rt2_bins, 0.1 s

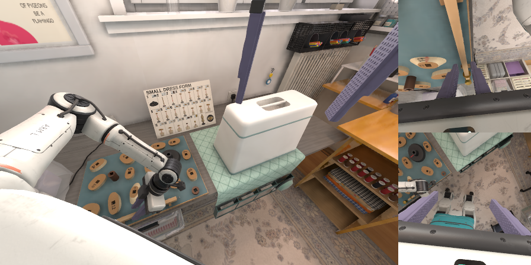R 370 -36 516, 0 0 -100, 0 -100 0, 128. L 202 308 58, -43 48 -77, -74 -67 0, 30. Base. Camera 147 28 632, 67 25 -70, 35 -94 0

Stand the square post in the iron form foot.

0 128 128 128 128 128 128 0 126 130 122 128 128 128 195 128 128 128
